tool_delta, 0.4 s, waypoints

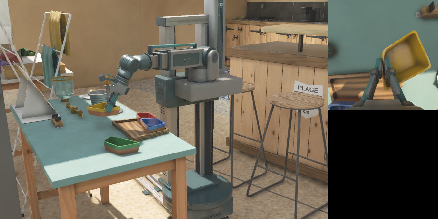R -270 479 1689, -46 88 -13, -42 -8 90, 5. Base. Camera 1368, -1 28 96, 100 3 0

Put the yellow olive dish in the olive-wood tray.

R424463467472495552495 B500500500
